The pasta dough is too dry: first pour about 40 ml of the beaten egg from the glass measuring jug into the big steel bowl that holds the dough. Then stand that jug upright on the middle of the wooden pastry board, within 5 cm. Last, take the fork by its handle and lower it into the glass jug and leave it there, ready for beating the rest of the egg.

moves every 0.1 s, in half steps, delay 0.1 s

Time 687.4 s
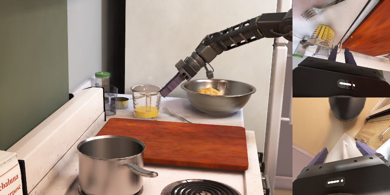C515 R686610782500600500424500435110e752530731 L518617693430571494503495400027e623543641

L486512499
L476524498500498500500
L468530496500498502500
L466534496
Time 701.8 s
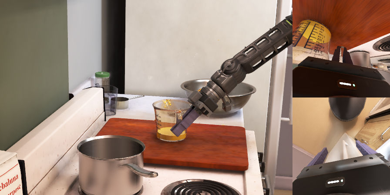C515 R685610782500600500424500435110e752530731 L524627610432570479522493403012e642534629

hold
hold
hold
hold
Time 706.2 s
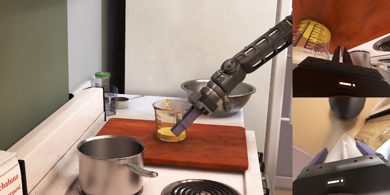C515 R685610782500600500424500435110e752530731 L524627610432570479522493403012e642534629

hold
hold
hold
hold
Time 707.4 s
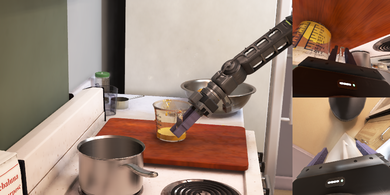C515 R686610782500600500424500435110e752530731 L524628610431570479522493403028e642535629

hold
L508490502
L517482504
L529470507
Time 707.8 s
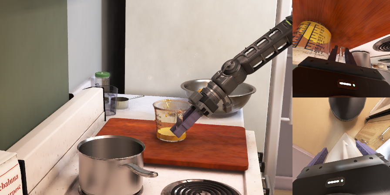C515 R685610782500600500424500435110e752530731 L525627610431570479522493403028e644534629

L542458512
L552446515
L557442518
L556446524501502496500
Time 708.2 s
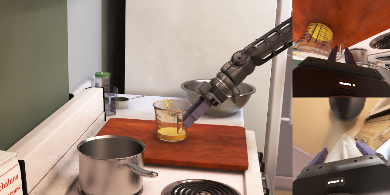C515 R686610782500600500424500435110e752530731 L534617613431569479522493403028e658530629

L548452532499508494500
L535464542498514491500
L525474551497518489500
L512484561496522484500
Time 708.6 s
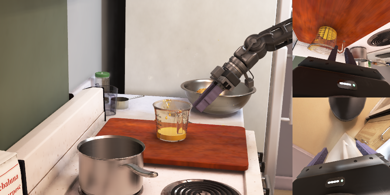C515 R686610782500600500424500435110e752530731 L543608621433572483515491402028e669530626

L504492569495526480504
L501498572495528480500
L498500574495530480500
L498504574495530480500
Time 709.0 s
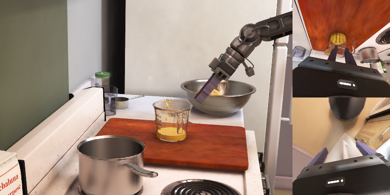C515 R686610782500600500424500435110e752530731 L544607636441581492494486401032e663531624

L499508572497530481500
L501512572497530481500
L501518572495530480500
L501524572495530480500
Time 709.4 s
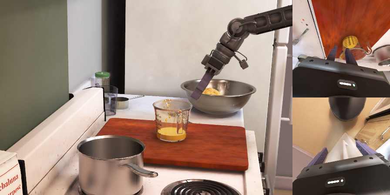C515 R686610782500600500424500435110e752530731 L544609652454589501469485406032e653532627

L501526572494530482500
L501528570496530483500
L501530570497530481500
L501530570495530480500
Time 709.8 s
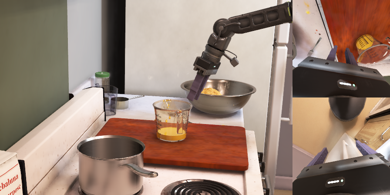C515 R686610782500600500424500435110e752530731 L544615668468595507446488416032e640534634

L501530570494530482500
L502530568496530483500
L502530566497528481500
L501526562496526483500
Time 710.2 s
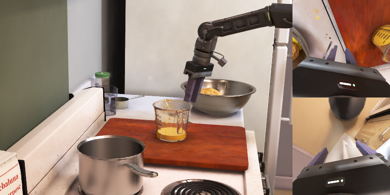C515 R685610782500600500424500435110e752530731 L543622684484598508427494431032e627540644

L503524556496524484500
L503518546497520489500
L502514535498516491500
L501508521498510493500
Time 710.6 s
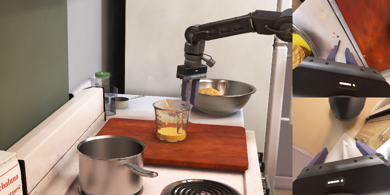C515 R685610782500600500424500435110e752530731 L543628695497600507417501445032e619547652

L502504511499506496500
L502500507
hold
hold
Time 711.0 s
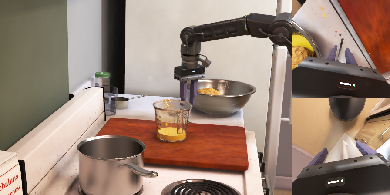C515 R686610782500600500424500435110e752530731 L543629698500600506414503448032e617548654

hold
hold
hold
hold
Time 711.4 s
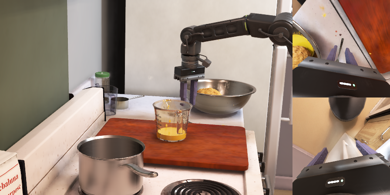C515 R686610782500600500424500435110e752530731 L543629698500600506414503448032e617548653

hold
hold
hold
hold
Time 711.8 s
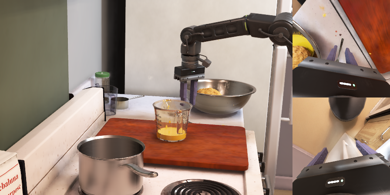C515 R686610782500600500424500435110e752530731 L543629698500600506414503448032e617548653

hold
hold
hold
hold
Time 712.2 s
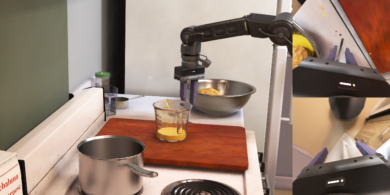C515 R686610782500600500424500435110e752530731 L543629698500600506414503448032e617548653

hold
hold
hold
hold
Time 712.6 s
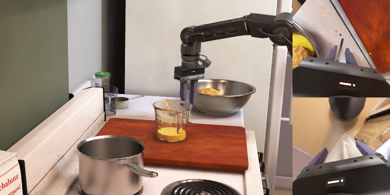C515 R686610782500600500424500435110e752530731 L543629698500600506414503448032e617548653

hold
hold
hold
hold
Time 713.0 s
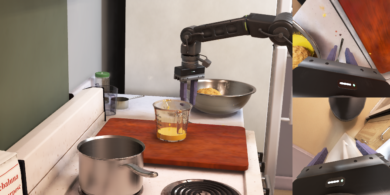C515 R686610782500600500424500435110e752530731 L543629698500600506414503448032e617548653

hold
hold
hold
hold
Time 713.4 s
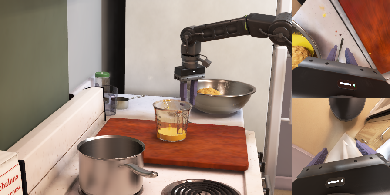C515 R686610782500600500424500435110e752530731 L543629698500600506414503448032e617548653

hold
hold
hold
hold
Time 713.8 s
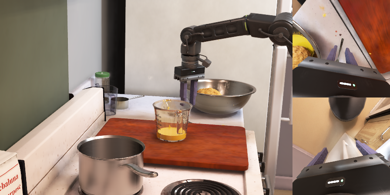C515 R686610782500600500424500435110e752530731 L543629698500600506414503448032e617548653

hold
hold
hold
hold
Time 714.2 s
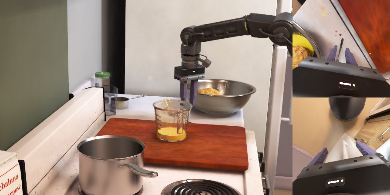C515 R686610782500600500424500435110e752530731 L543629698500600506414503448032e617548653

hold
hold
hold
hold
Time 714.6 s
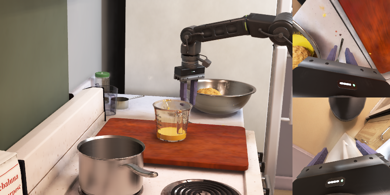C515 R686610782500600500424500435110e752530731 L543629698500600506414503448032e617548653

hold
hold
hold
L502506499
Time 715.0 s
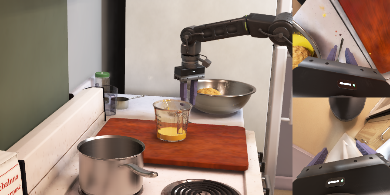C515 R686610782500600500424500435110e752530731 L543629698500600506414503448032e617548653

L502518499
L502534500
L504544501
L504546501
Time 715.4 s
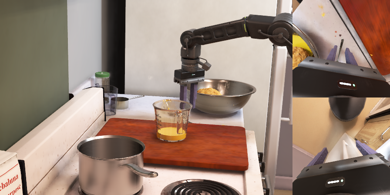C515 R686610782500600500424500435110e752530731 L543634698500600506414503448032e616549654

L502542500500498502500
L502534499
L502524499500500500492
L502514499
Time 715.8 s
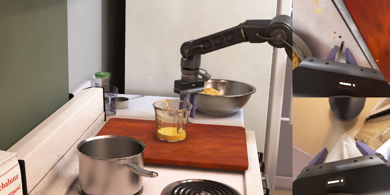C515 R685610782500600500424500435110e752530731 L544643698499600506415502448032e615551654

L502506500
hold
L502498499500500500492
hold
